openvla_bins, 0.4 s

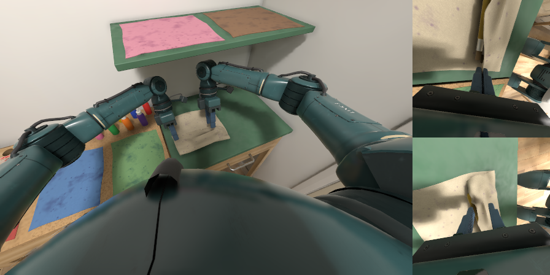R 20 -64 598, 9 82 57, 37 50 -78, 33. L -129 -3 576, 21 82 53, 35 45 -82, 2. Base. Head -13 54. Camera 1308, 0 -59 -81

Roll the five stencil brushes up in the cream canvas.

155 117 135 154 118 135 87 128 128 128 128 128 128 7 128 128 128 128 128
